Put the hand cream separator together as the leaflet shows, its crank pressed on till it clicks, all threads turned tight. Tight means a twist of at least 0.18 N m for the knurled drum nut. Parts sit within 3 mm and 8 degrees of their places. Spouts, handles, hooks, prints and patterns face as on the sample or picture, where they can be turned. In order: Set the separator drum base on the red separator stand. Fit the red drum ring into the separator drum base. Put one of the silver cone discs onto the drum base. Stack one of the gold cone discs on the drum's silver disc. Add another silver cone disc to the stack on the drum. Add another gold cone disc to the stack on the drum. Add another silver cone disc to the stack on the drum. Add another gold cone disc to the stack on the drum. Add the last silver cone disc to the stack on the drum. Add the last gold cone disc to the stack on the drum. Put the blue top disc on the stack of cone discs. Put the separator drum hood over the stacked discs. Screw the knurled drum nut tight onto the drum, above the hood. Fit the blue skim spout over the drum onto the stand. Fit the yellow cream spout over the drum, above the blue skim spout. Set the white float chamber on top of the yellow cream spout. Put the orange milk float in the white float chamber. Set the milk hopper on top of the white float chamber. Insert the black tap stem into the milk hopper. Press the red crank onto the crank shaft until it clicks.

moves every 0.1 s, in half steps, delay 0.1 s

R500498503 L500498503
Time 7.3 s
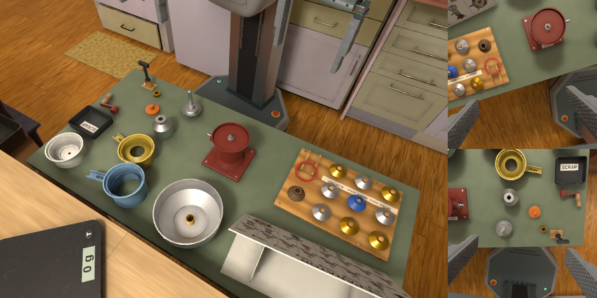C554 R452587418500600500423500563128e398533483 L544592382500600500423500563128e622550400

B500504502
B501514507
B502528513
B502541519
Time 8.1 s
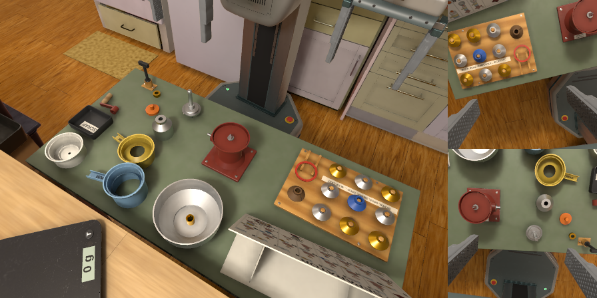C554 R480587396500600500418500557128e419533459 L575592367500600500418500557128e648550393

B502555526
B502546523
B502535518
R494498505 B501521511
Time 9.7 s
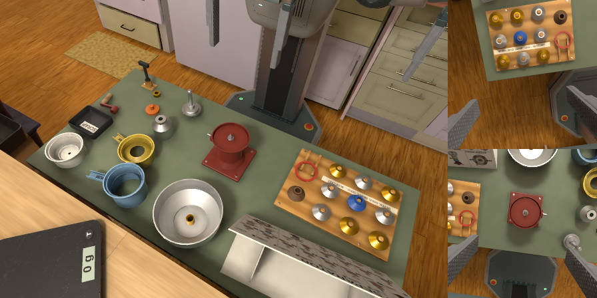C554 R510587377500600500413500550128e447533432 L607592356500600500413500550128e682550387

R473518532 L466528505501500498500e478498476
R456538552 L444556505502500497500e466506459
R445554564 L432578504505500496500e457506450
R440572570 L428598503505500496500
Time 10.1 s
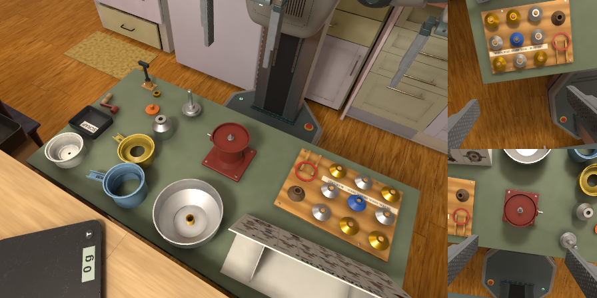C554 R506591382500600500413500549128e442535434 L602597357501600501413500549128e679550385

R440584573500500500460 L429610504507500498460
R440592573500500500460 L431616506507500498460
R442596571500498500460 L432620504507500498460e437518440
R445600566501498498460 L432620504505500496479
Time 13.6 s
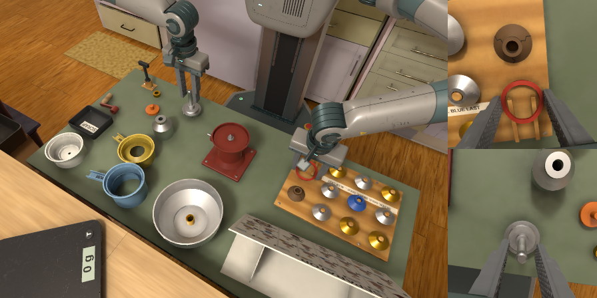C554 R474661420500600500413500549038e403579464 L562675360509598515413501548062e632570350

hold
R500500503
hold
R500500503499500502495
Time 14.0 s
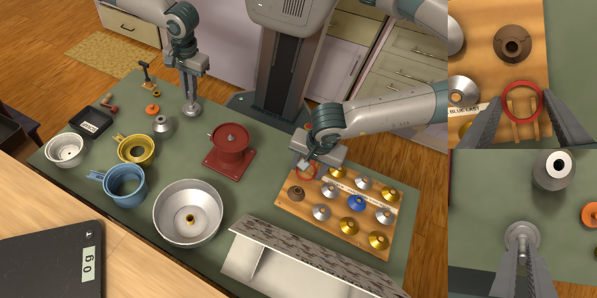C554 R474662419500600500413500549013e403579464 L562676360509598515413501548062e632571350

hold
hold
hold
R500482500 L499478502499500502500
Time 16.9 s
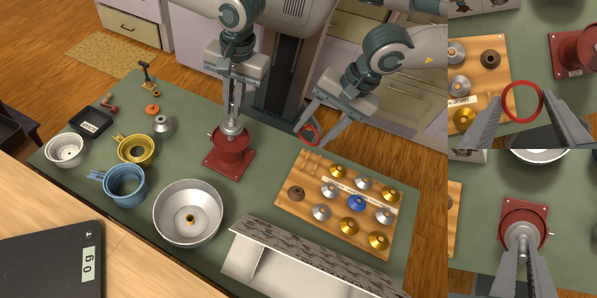C554 R506628373500600500409500542013e440558426 L555639363473596500416476548062e657560363

R500512503500472500500
R500514503
R500516503500490500500
R499522504
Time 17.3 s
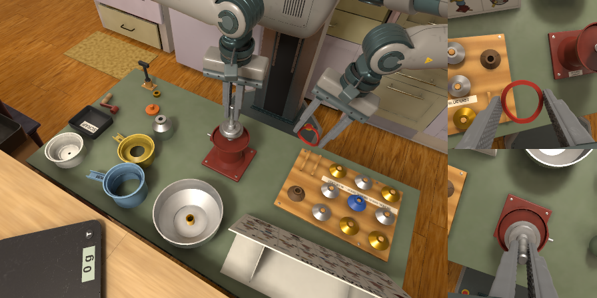C554 R506631373500600500404500528013e439561425 L555639363473596500416476548062e657560363

R499522504
R499516502
R499508502
hold
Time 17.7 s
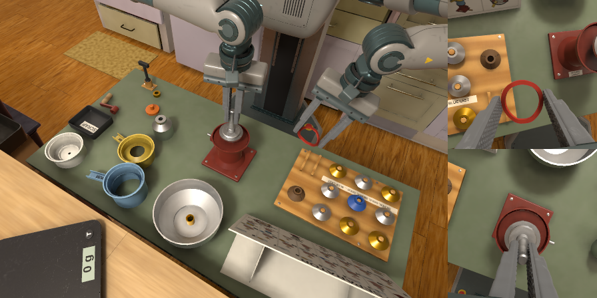C554 R506635373499600500403499526013e439563425 L555639363473596500416476548062e657560363

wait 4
R499496504
hold
hold
hold
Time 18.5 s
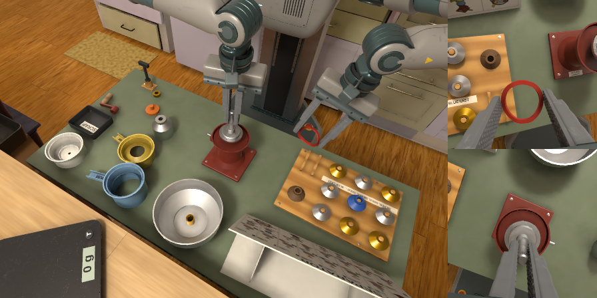C554 R506635373500600500403500526013e439564425 L555639363473596500416476548062e657560363

R498498503500500500513
hold
hold
L499498502
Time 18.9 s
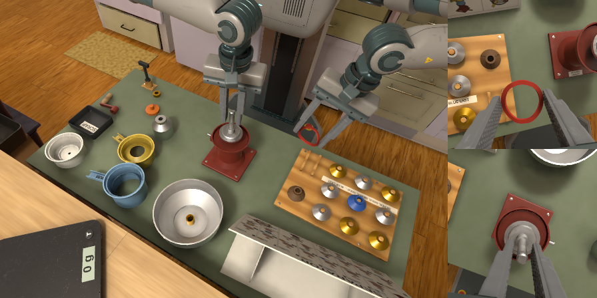C554 R506635373500600500403500526026e439564425 L555639363473596500416476548062e657560363

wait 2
R500494503 L498494503
R500476503 L495480504
R496450505500498500500 L486464505500500497500
R479424512 L463450510500500493500
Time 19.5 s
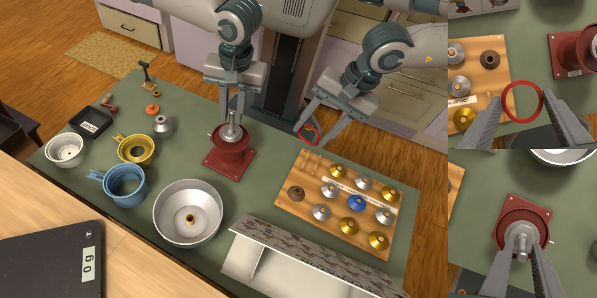C554 R506635373500600500404500526026e439563425 L554638363473596500416476548062e657560363

R456414522500496500500 L438444516500500487500e406436469
R422450537500494500500 L412444521500500483500e370424463
R398500546500494500540e421504566 L398448523500500483500e350422467
R387548551500494500540e410534570 L389456525500500483500
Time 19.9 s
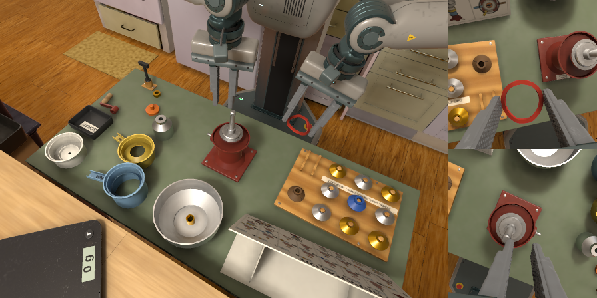C554 R498623377499600500403500524028e435557430 L544629365479598500414482548062e644551359

R390574550500494500533e410550573 L385462527500500483500
R396588549e421556569 L385470527500500483500
R398594549500494500500 L385476527500500483500
R398594549500494500500 L389484525499500484500
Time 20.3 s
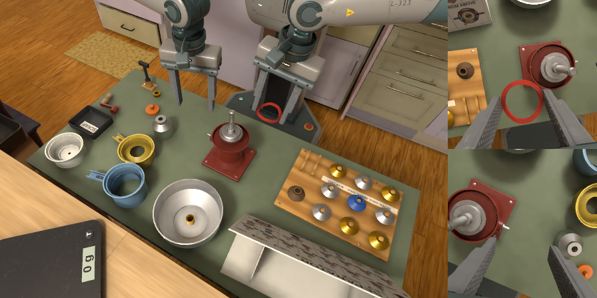C554 R480635385500600500402500521076e420563442 L525623369490599500413491548062e618540355

R398594549500494500500 L398492523498500486500
R401588549 L418500519498500489500
R405578547500496500500 L439506514499500492500
R418556539500496500500 L466506509501500496500
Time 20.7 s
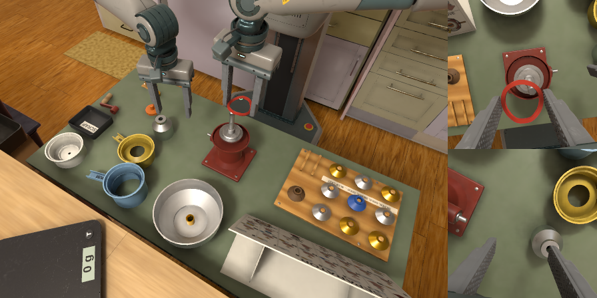C554 R463650392500600500402500518076e409573455 L509622372498600500412499548062e594536356

R436536532
R461516518
hold
hold
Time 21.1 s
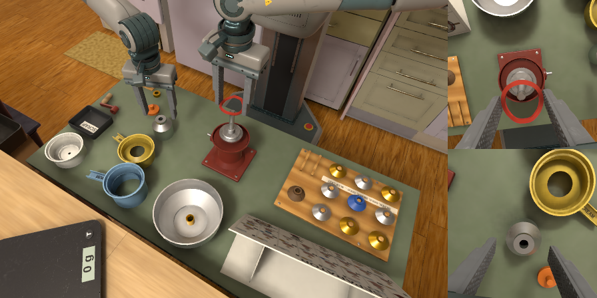C554 R453657397501600500401501516076e403579465 L506623373500600500412500548062e587537357

hold
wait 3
R503496500
R504496498
hold
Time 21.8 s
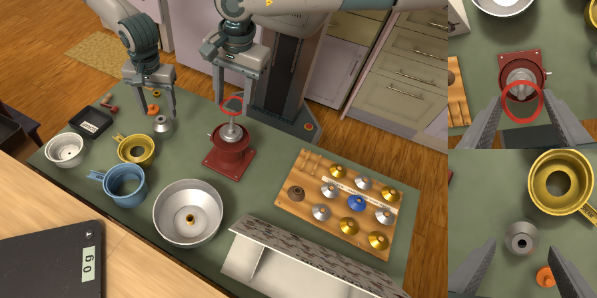C554 R452657397500600500401500516076e402579465 L506623373500600500412499548062e588537357

hold
R502498501
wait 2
L502516501
L503538500e490516493
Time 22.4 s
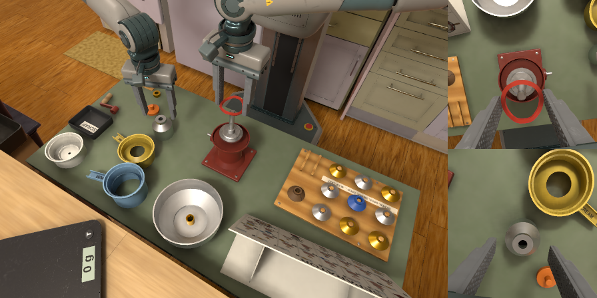C554 R453657397500600500401500516076e403579465 L506623373500600500412499548062e588537357

L503564500
L503578500
L502584501
L503580502
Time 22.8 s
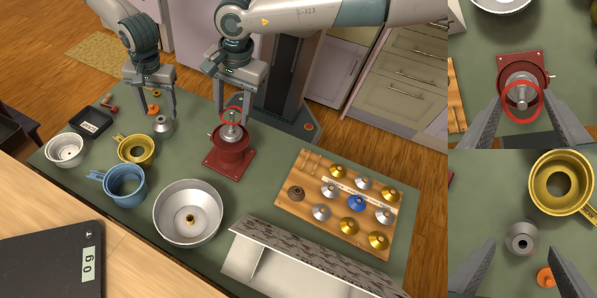C554 R453657397500600500401500516076e403578465 L506633373500600501412500548062e586540355

L500564503
L500548503
L502534501
L503526502
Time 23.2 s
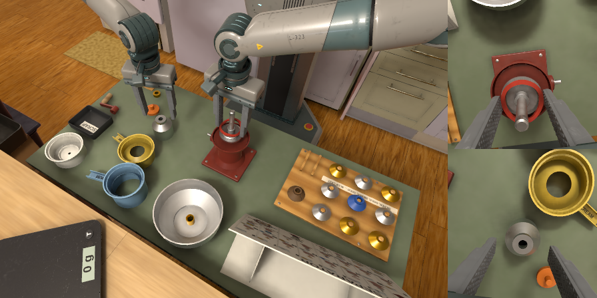C554 R453657397500600500401500516076e403578465 L506644373500600500412500548062e584547353

L502514501e493506500
hold
hold
L502498501499500502497
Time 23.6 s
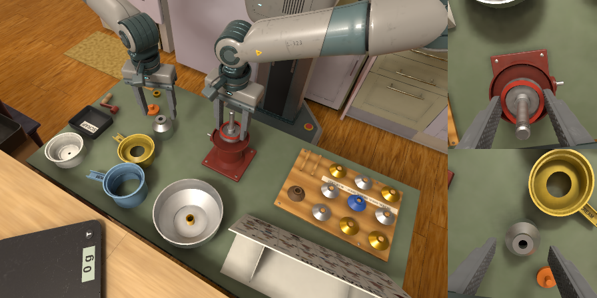C554 R453657397500600500401500516076e403578465 L506646373500600500412500548062e583549353

L502498501500500500509
hold
L502500501500500500500
hold
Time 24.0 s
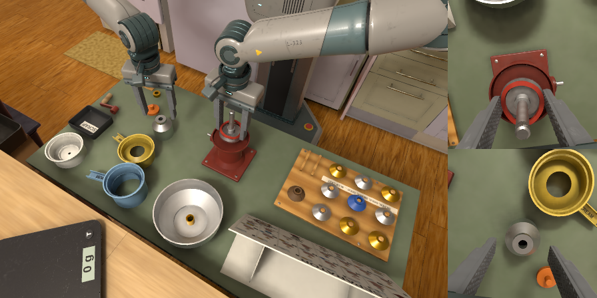C554 R453657397500600500401500516076e403578465 L506646373500600500412500548061e583548353

hold
L502498501
hold
hold
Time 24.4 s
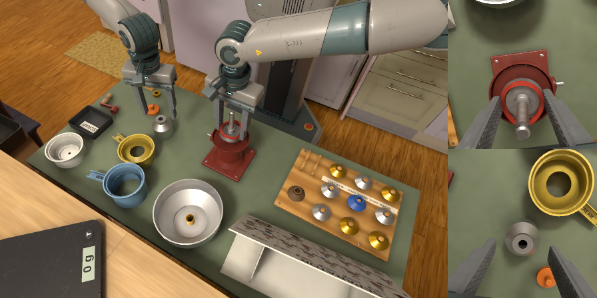C554 R453657397500600500401500516076e403578465 L506647373500600500412500548061e583548353

L502498501500500500515
hold
hold
hold
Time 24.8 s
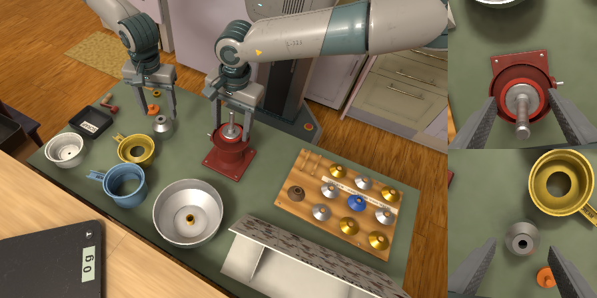C554 R453657397500600500401500516076e403578465 L506646373500600500412500548076e583548353

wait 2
L502486501
L502466501
L503436500
L503406500
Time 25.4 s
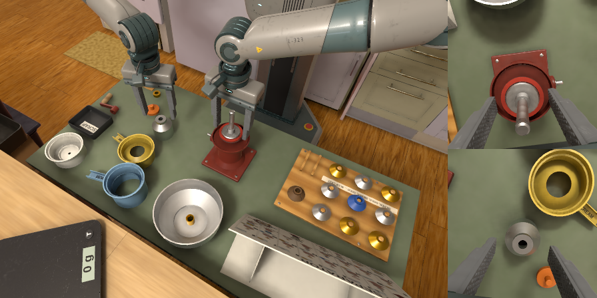C554 R453657397500600500401500516076e403578465 L506644373500600500412500548076e583548353

L513388492e532446517
L530380480e550444517
L556402462
L580442443
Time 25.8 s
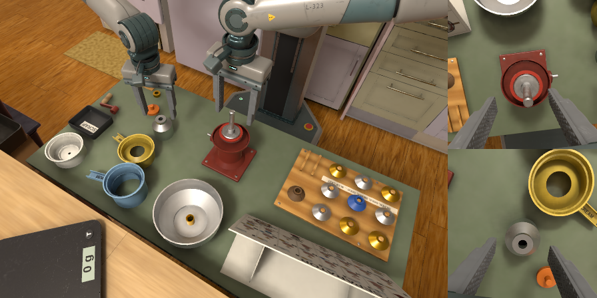C554 R453657397500600500401500516076e403579465 L508626371499600500412499548076e589539356

L597492430500500500486
L602532427e599536484
L601558428e592546484
L596572432e584554485
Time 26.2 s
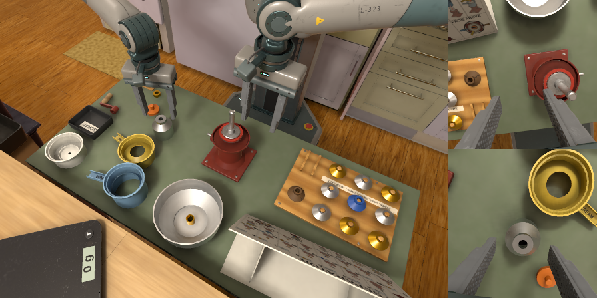C554 R453657397500600500401500516076e403579465 L523625360499600500412499548062e605540354

L592580434e580558487
L591584435
L588586436
L587588437498500499500
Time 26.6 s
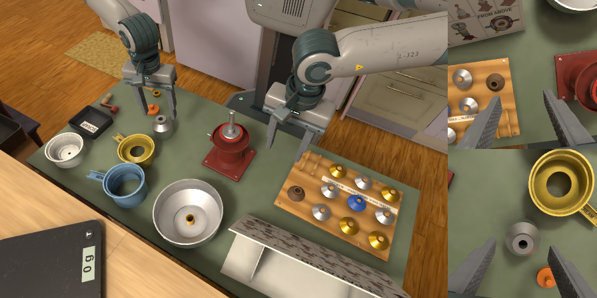C554 R453657397500600500401500516076e402578465 L539638348499600500412499548062e620548352

L587588437
L587588437e556554502
L587582437
L584576441
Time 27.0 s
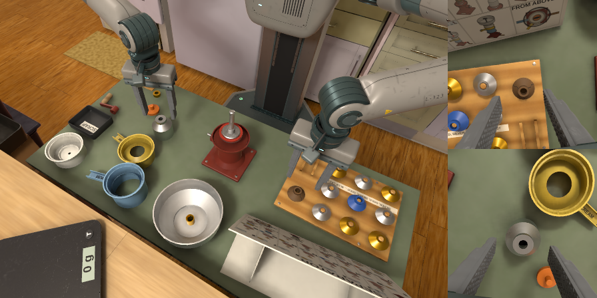C554 R453657397500600500401500516076e402579465 L553653338500600500412499548062e632559352

L577562447
L561544456
L543526470
hold
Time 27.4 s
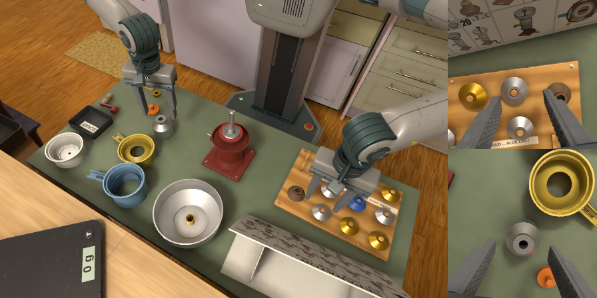C554 R453657397500600500401500516076e402579465 L565663329499600500412499548062e641566354

hold
L502498501
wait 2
L499520502
L499540502e482512491
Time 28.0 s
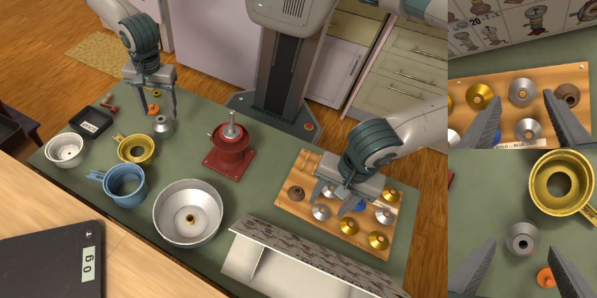C554 R453657397500600500401500516076e403579465 L567664327500600500412500548062e643567354

L499556502e478522489
L499552502
L500534503
hold
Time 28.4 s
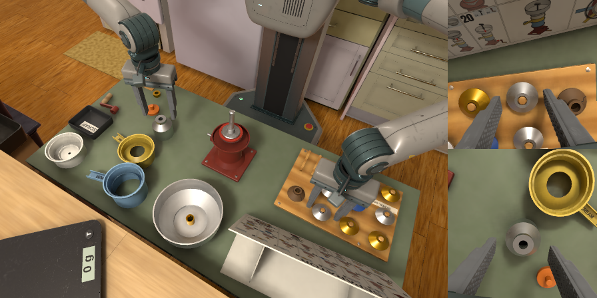C554 R453657397500600500401500516076e403579465 L566672327500600500412500548062e640570353

L502504501
hold
hold
L499498502500500500482
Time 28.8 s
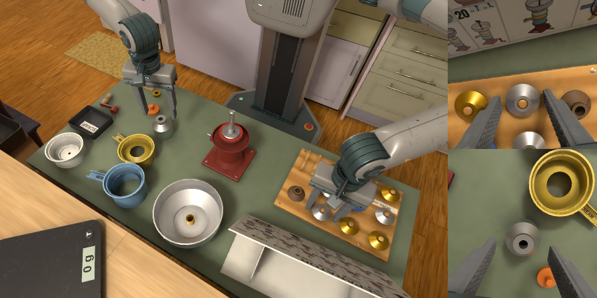C554 R453657397500600500401500516076e403579465 L567674327500600500412500548062e640571353

hold
hold
hold
hold
hold
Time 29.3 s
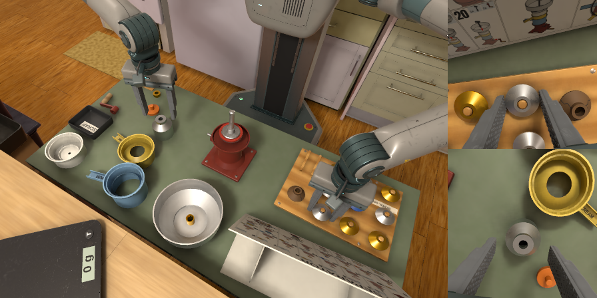C554 R453657397500600500401500516076e403579465 L567674327500600500412500548050e640571353

L500476503
L498450503
L490418510
L478396519e494450505
L459386532
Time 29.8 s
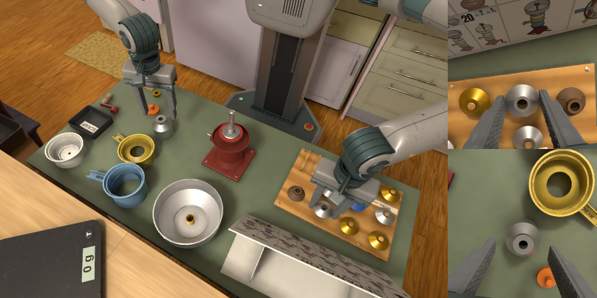C554 R453657397500600500401500516076e403579465 L566668328499600500412500548050e641568354

L443384542
L429392554
L422398561
L414406568e429440494
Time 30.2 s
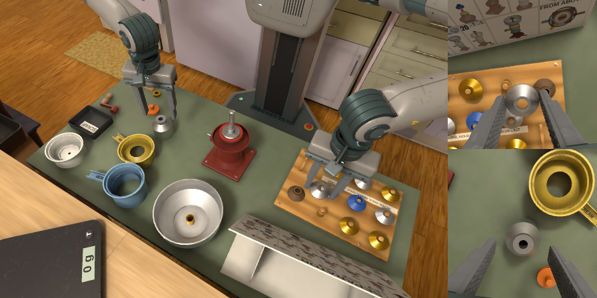C554 R453657397500600500401500516076e403578465 L558650333499600499412500548050e638559354

L410414570e421440496
L406422575e412442497
L403428577e407450498
L400436577e402452501
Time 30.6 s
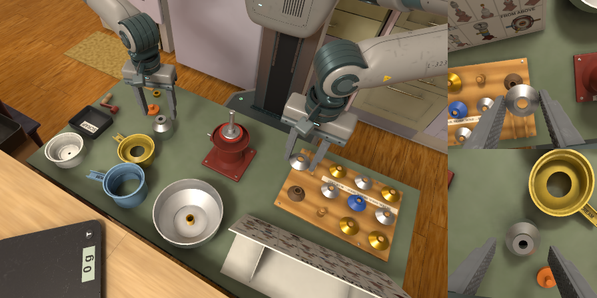C554 R453657397500600500401500516076e403578465 L544635345500600500412500548050e626549354

L397442578e395456504
L395452581e390460507
L393460583e386464509
L396476582e387474511
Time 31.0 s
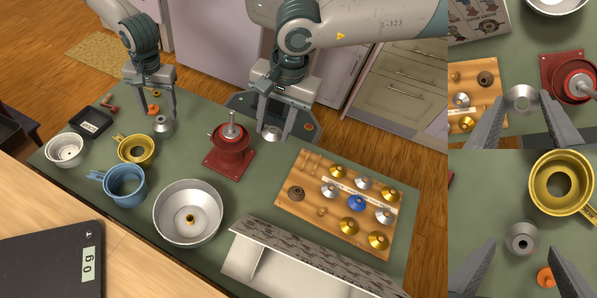C554 R453657397500600500401500516076e403579465 L527625357500600500412500548050e610541354

L403490577e392484511
L420502563e410496510
L442510547e431502508
L467508528
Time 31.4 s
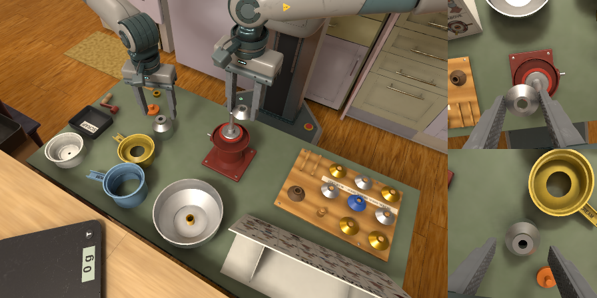C554 R453657397500600500401500516076e403578465 L510623370500600500412501548050e592536356

hold
L496500505
hold
hold
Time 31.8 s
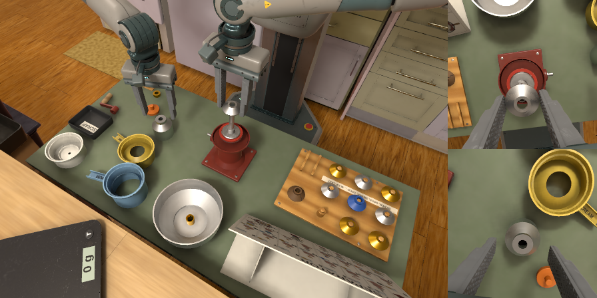C554 R453657397500600500401500516076e403579465 L506624373500600500412500548050e587536357

L503514500
L503528500
L504536501
L503536502
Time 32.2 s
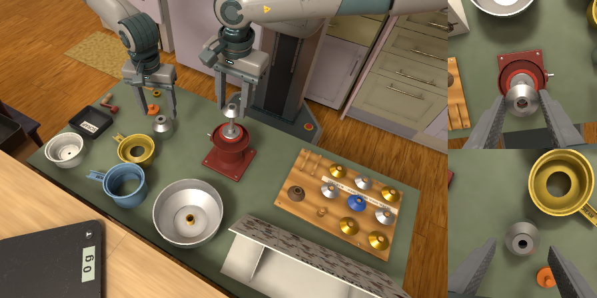C554 R453657397500600500401500516076e403579465 L506627373500600500412500548050e587538357

L503540502
L502548501
L502560501
L502568501e484538488
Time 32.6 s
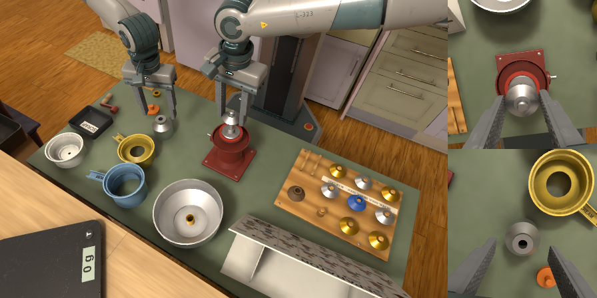C554 R453657397500600500401500516076e403579465 L506634373500600500412500548050e586541355

L502560501e486532489
L502548501e489526492
L502526501
hold
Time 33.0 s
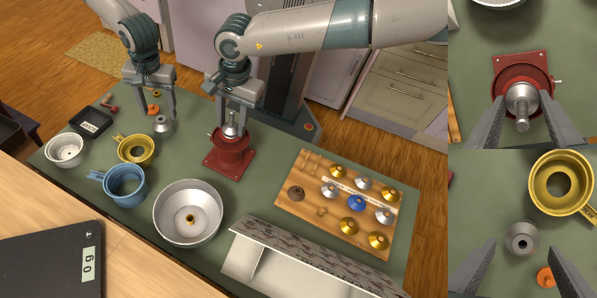C554 R453657397500600500401500516076e402578465 L506644373500600500412500548050e583546354

L502502501
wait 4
L503500500
hold
hold
L502500501500500500513
hold
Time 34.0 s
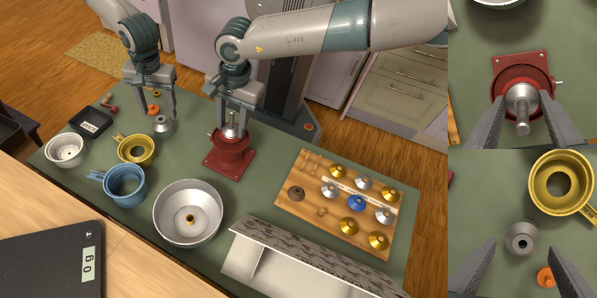C554 R453657397500600500401500516076e403578465 L506645373500600500412500548050e583547353

hold
L502498501
L502486501
L502466501
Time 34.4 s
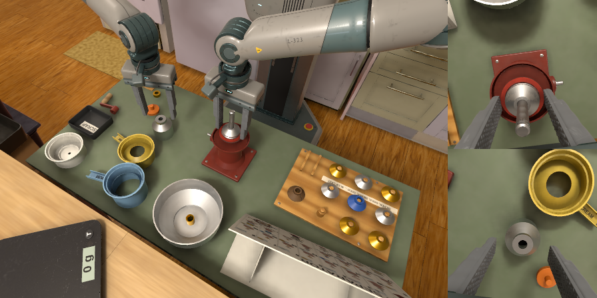C554 R453657397500600500401500516076e403578465 L506645373500600500412500548063e583548353

L507436500
L513408500
L531392496e546446515
L558392493e572446514
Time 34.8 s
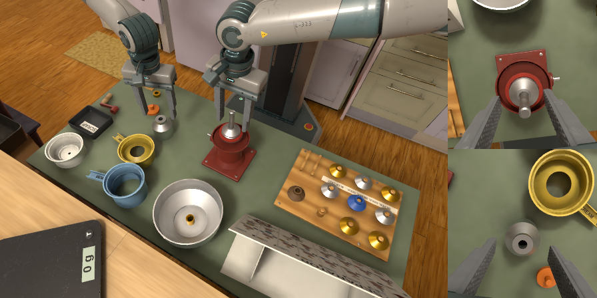C554 R453657397500600500401500516076e403578465 L507635373500600500412500548063e586543354

L587416487e596460509
L612454484e616484502
L626496479e624510495
L630528480e625530493
